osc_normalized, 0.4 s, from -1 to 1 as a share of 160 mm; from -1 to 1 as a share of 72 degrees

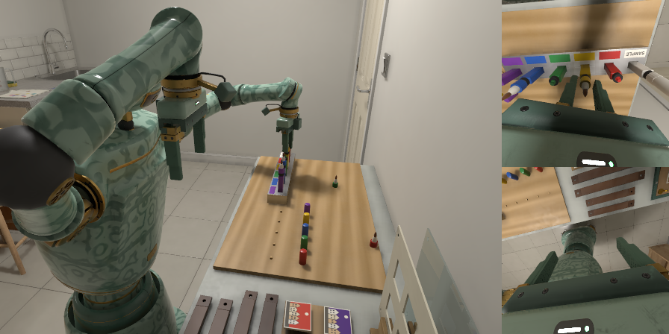R 378 -164 341, 0 0 -100, 0 -100 0, 110. L 510 442 131, 1 0 -100, 29 96 0, 30. Base. Camera 602 -685 590, -18 88 -43, 98 20 -1

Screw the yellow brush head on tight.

[0.000, 0.000, 0.000, 0.000, 0.000, 0.000, -1.00, 0.002, 0.000, 0.004, -0.005, 0.000, 0.662, 0.45, 0.000, 0.000, 0.000]
